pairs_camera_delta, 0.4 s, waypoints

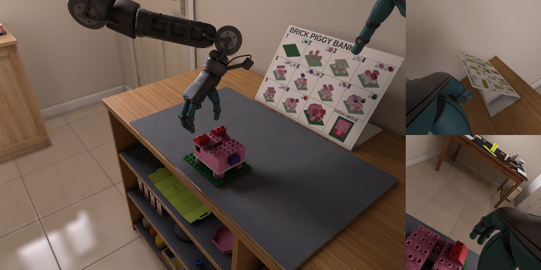R 2 -37 876, 7 82 57, -82 37 -42, 71, tips 15 4 124, 24 90 126, 6 89 126, -10 40 64. L 316 -131 538, 1 82 58, -60 -45 65, 96, tips 15 12 123, 21 -106 124, 4 -106 125, -13 -107 122. Base. Camera 614, -1 -82 -58

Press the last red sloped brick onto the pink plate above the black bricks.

R: position x=+34 y=-79 z=+42 rotation rx=-0.6 ry=+0.4 rz=+0.3 grip=+1 thumb thumb_x=+0 thumb_y=+0 thumb_z=+0 index index_x=+0 index_y=+0 index_z=+0 middle middle_x=+0 middle_y=+0 middle_z=+0 ring ring_x=+0 ring_y=+1 ring_z=+1 | L: position x=+0 y=+0 z=+0 | base forward=+0 left=+0 turn_left=+0.0
